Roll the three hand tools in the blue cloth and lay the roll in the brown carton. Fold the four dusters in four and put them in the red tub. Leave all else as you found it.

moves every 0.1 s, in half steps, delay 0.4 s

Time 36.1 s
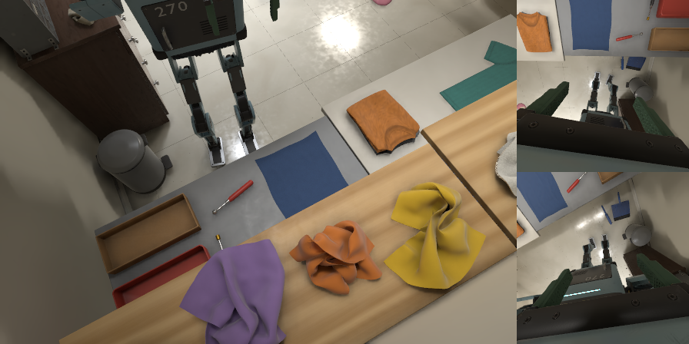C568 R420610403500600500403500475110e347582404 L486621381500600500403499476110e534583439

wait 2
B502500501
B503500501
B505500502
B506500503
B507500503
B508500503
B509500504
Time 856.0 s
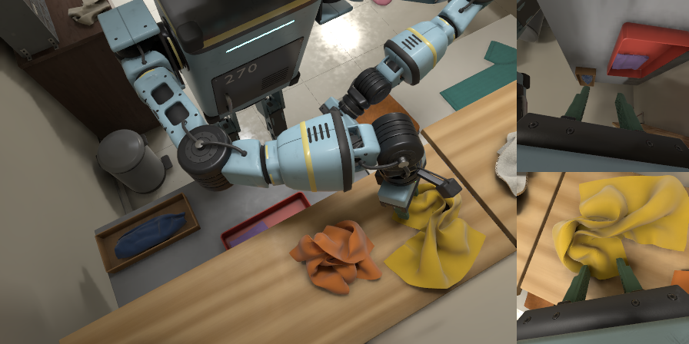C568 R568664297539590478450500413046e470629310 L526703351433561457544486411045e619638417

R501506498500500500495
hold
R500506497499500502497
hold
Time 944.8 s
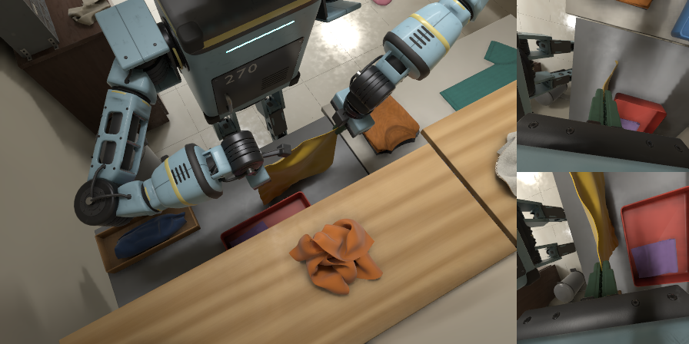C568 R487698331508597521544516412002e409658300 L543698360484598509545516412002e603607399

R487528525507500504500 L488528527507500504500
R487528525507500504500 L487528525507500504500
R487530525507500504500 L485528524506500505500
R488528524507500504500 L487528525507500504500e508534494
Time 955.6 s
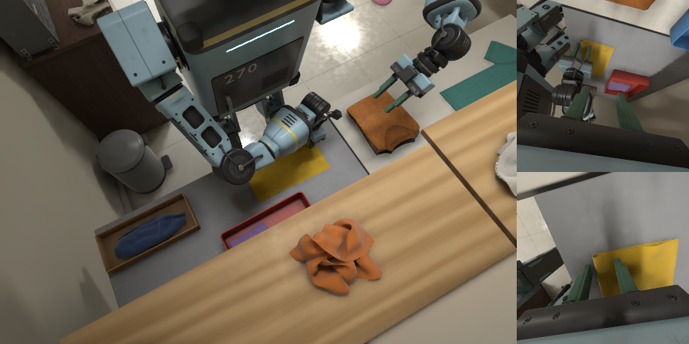C568 R530758384499600500545500411038e471694335 L576698379437571468545500411045e614643473

R500500500
hold
hold
hold
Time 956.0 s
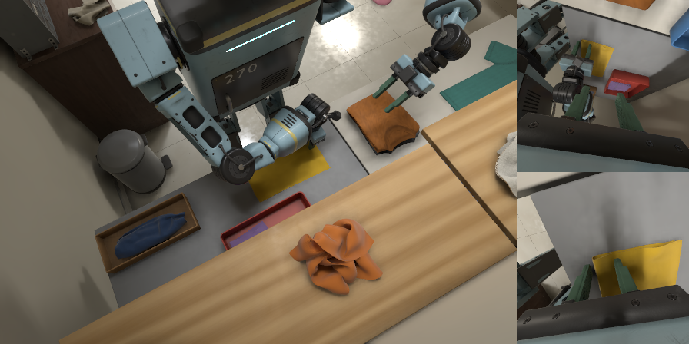C568 R530760384499600500545500411038e471695335 L576698379437571468545500411045e614643473

hold
hold
R500500500500500500495
R501500496
R502502494500500500495
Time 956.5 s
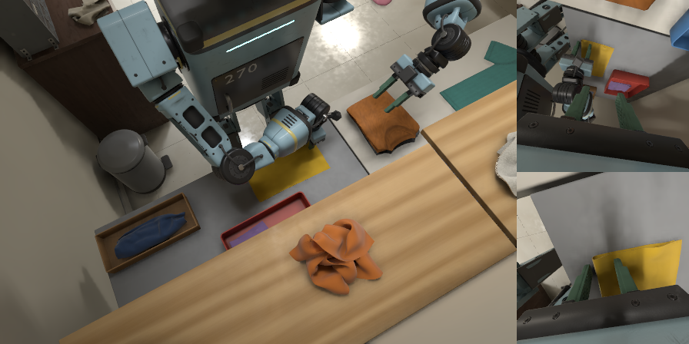C568 R530760384499600500545500411038e471695335 L576698379437571468545500411045e614643473

R502502494
R502500494500500500497
hold
hold
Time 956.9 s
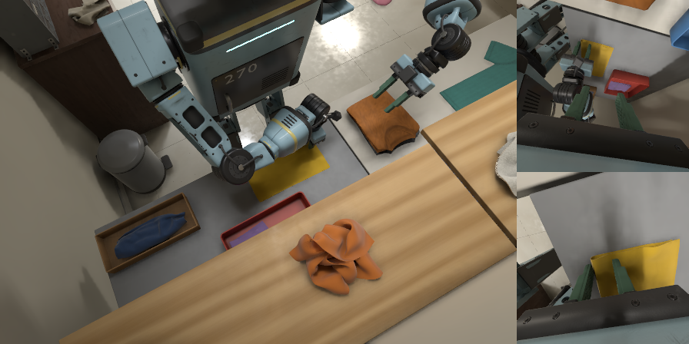C568 R530760383499600500545500411033e471695335 L576698380437571468545500411045e614643473

hold
R501502498500500500495
R503502497
R502502494500500500495
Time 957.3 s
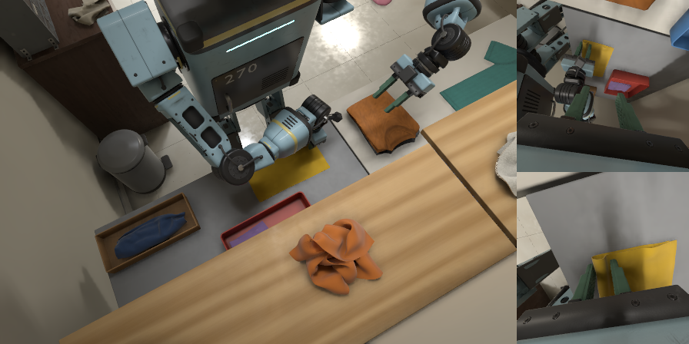C568 R531760382500600500545500411026e471695334 L576698379437571468545500411045e614643473

R502502494
R501502496499500502497
hold
hold
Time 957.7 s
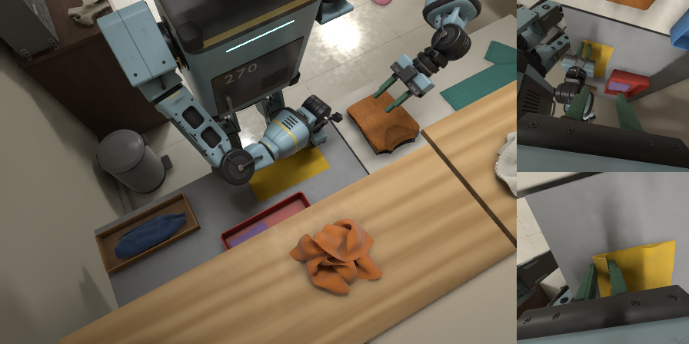C568 R531760382500600500545500411021e471695334 L576698380437571468545500411045e614643473

R501502498500500500496
R501504496
R502504494500500500497
R504502493
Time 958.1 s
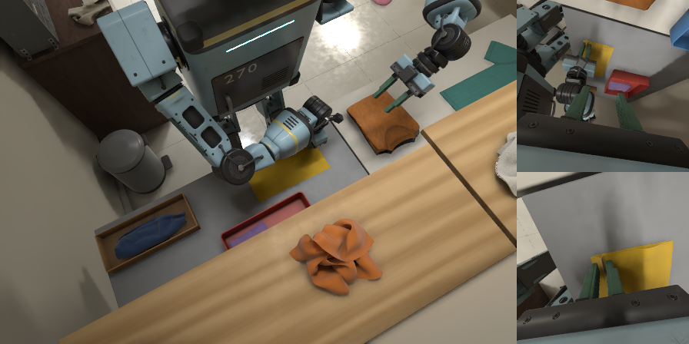C568 R531760381499600500545500411013e471694334 L576698380437571468545500411045e614643473

R502502494500500500497
hold
R500502497
R500502497500500500505
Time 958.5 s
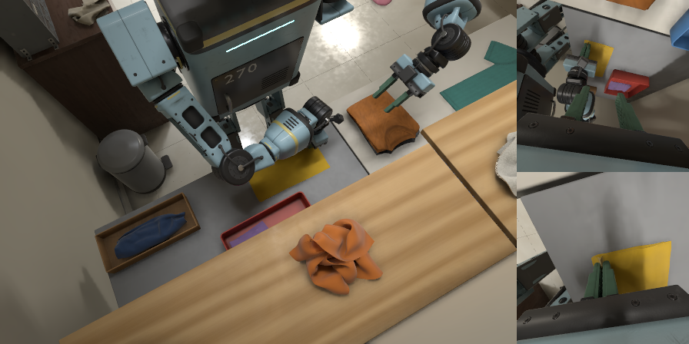C568 R532760381499600500545500411002e471694334 L576698380437571468545500411045e614643473

hold
hold
hold
hold
hold
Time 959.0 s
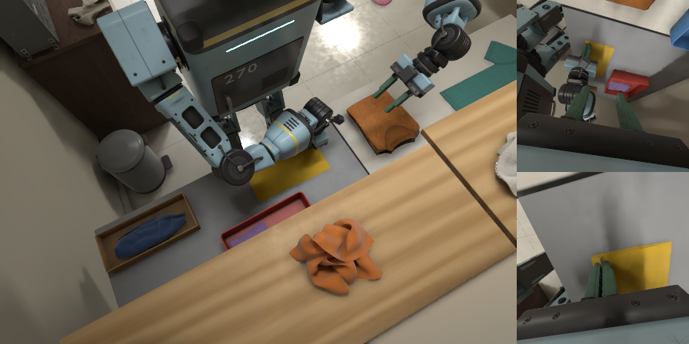C568 R532760380500600500545500411002e471694334 L576698380437571468545500411045e614643473

hold
R499502502499500502518
R498502506
R495502509
R494502510
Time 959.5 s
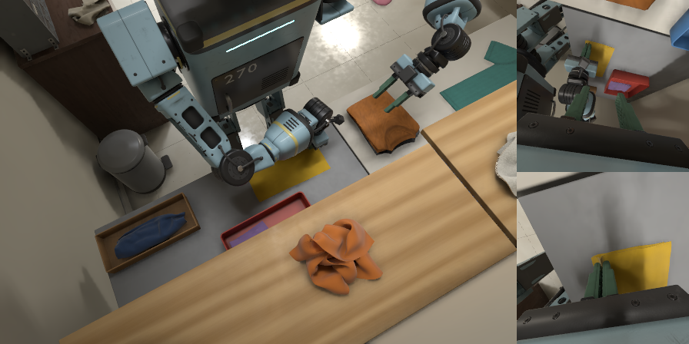C568 R532760380500600500545500411002e471694334 L576698380437571468545500411045e614643473

hold
hold
hold
R498502506500500500517
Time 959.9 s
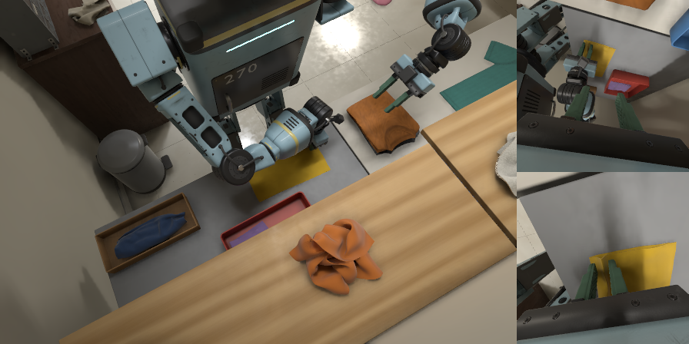C568 R532760380499600499545500411020e471694334 L576698379437571468545500411045e614643473

R496502507
R495502509
R495500509
R496500507
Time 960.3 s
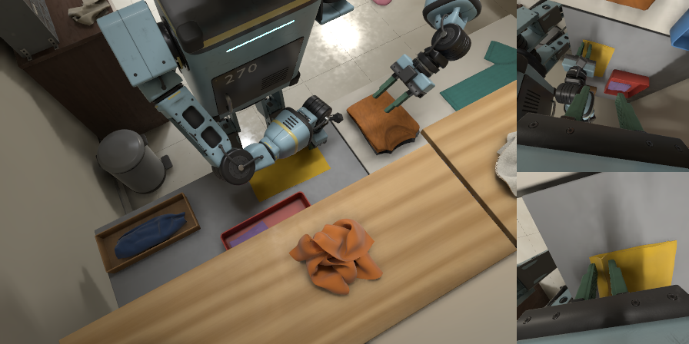C568 R531760381499600499545500411020e471694335 L576698379437571468545500411045e614643473

R499502504
hold
hold
hold
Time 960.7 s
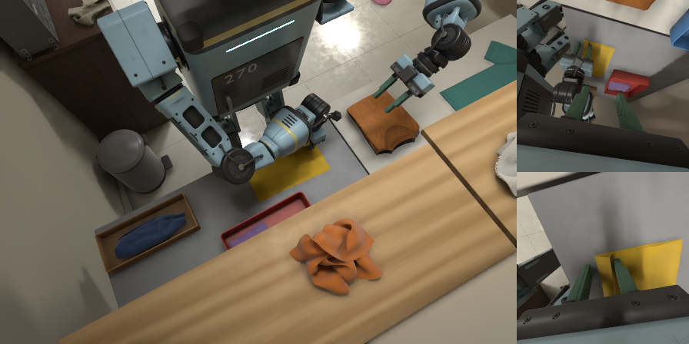C568 R530760383499600499545500411037e471695335 L576698379437571468545500411045e614643473

R500486500
R499470502503498500500
R499464502
R499468502
R500480500501500498500
